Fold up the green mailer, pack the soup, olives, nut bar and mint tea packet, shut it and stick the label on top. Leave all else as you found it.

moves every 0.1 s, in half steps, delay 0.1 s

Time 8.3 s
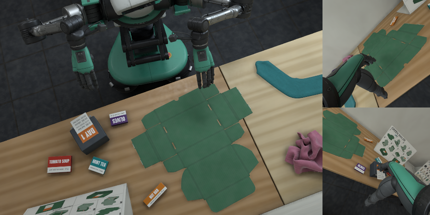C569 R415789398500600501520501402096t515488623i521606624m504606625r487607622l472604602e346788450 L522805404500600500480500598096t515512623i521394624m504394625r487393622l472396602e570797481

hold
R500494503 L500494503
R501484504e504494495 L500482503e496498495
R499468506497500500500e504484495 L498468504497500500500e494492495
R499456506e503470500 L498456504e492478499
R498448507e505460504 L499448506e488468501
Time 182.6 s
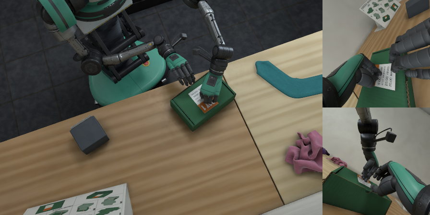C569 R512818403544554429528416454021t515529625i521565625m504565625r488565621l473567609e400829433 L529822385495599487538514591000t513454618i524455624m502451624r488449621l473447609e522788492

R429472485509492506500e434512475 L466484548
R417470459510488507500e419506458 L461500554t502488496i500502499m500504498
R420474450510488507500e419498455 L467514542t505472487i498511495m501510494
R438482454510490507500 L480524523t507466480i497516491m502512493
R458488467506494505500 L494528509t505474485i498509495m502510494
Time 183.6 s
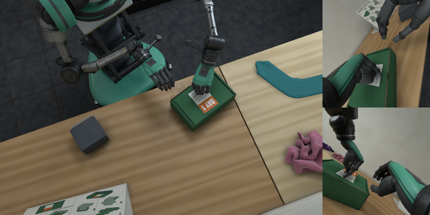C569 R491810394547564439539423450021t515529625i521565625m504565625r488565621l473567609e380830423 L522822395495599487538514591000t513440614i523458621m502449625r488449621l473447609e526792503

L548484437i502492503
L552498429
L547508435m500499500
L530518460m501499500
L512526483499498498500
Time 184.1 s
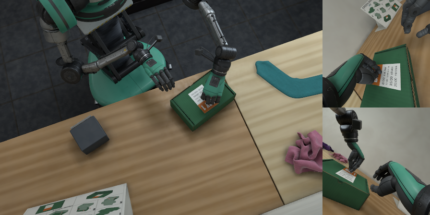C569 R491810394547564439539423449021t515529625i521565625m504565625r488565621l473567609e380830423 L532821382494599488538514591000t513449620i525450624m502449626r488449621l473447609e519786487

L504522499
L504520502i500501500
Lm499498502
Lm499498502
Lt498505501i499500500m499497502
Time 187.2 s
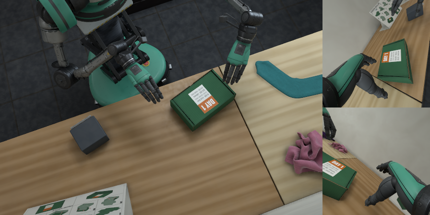C569 R475799381536581454549441436096t515488623i521606624m504606625r488607622l473603603e376824414 L554800407495599487538514592096t515512623i521399626m504394625r487394622l472396602e530779503

hold
hold
hold
hold
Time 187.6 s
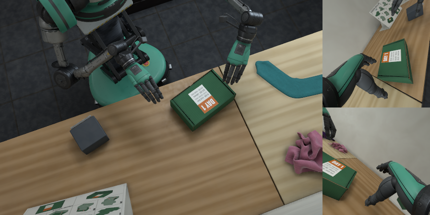C569 R475799381536581454549441436096t515488623i521606624m504606625r488607622l473603603e376824414 L554800407495599487538514592096t515512623i521399626m504394625r487394622l472396602e530779503

hold
hold
hold
hold
hold
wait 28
done
